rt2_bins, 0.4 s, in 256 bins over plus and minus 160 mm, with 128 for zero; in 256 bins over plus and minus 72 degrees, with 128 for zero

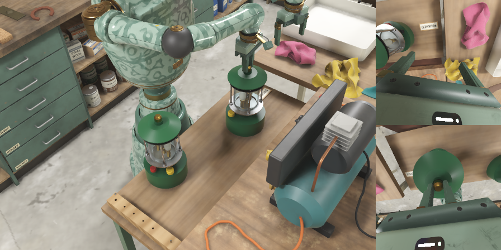R 425 74 297, 0 1 -100, 6 -100 -1, 24. L 461 304 309, 1 0 -100, 33 94 0, 110. Base. Camera 1049 -920 1209, -48 50 -72, 77 64 -6

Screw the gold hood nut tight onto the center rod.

0 128 128 128 126 128 42 255 128 128 128 128 128 128 1 128 128 128
